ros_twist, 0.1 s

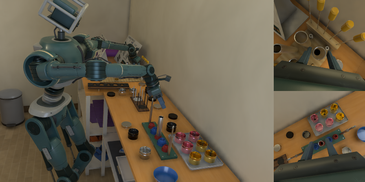R 620 -16 231, 49 13 -86, 26 -96 0, 40. L 281 822 117, 24 43 -87, 86 -51 -1, 52. Base. Camera 715 -1199 830, -18 89 -41, 97 24 9

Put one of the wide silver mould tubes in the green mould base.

right_twist: {linear: {x: 0.000, y: 0.000, z: 0.000}, angular: {x: 0.00, y: 0.00, z: 0.00}}
right_gripper: {position: 0.040}
left_twist: {linear: {x: 0.000, y: 0.000, z: 0.000}, angular: {x: 0.00, y: 0.00, z: 0.00}}
left_gripper: {position: 0.052}
cmd_vel: {linear: {x: 0.000, y: 0.000}, angular: {z: 0.00}}
